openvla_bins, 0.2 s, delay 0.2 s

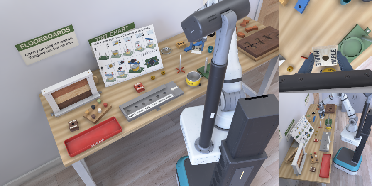R 372 -291 1547, 11 67 74, 96 13 -27, 57. Base. Camera 1119, -10 -67 -73

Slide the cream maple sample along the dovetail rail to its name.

113 148 103 131 145 145 109 128 128 128
